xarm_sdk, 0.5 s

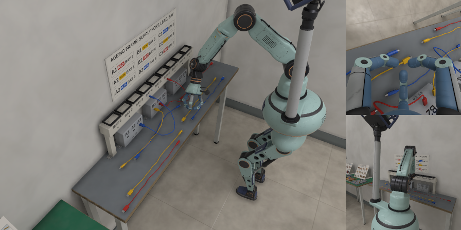R 405 315 63, -14 53 -83, 70 65 30, 21, tips 0 -19 133, 16 9 132, -16 10 133. Base. Camera -125 1416 1178, 37 -62 -69, -86 -51 0
arm.set_servo_cartesian([404.9, 315.5, 63.1, 160.4, -27.9, 142.1])
arm.set_gripper_position(126)
arm.move_thumb(0.0, -18.7, 132.8)
arm.move_index(15.5, 9.5, 132.5)
arm.move_middle(-16.0, 9.6, 132.7)
base.move(0.0, 0.0, 0.0)

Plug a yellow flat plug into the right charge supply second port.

arm.set_servo_cartesian([434.6, 317.2, 42.1, 162.3, -26.8, 142.3])
arm.move_thumb(0.0, -19.0, 133.2)
arm.move_index(15.0, 9.2, 132.2)
arm.move_middle(-15.9, 9.5, 132.6)
base.move(-0.1, 0.0, 0.0)
